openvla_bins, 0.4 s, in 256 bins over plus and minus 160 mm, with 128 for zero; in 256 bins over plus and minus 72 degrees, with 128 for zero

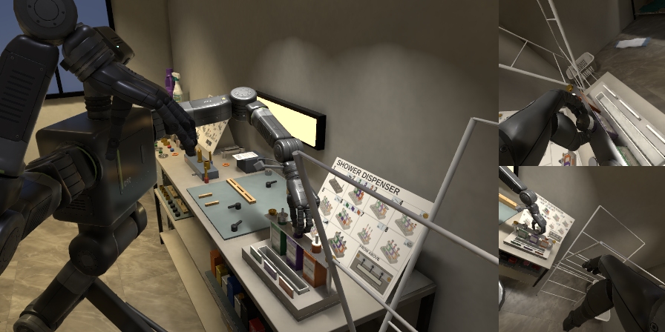R -154 -27 581, 2 93 37, 97 -11 22, 96, tips 15 -12 123, 21 106 124, 4 106 125, -13 107 122, -28 104 102. L 141 173 1075, 2 93 38, -34 -35 87, 28, tips 15 -25 124, 24 -68 125, 6 -68 125, -10 -43 56, -22 -42 51. Base. Camera 736, -2 -93 -37

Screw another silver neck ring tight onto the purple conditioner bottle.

128 128 128 128 128 128 255 128 128 128 128 128 128 128 128 128 128 128 128 128 128 128 128 128 129 130 187 152 33 127 130 128 128 127 128 128 127 129 128 128 128 128 128 128 128 128 128
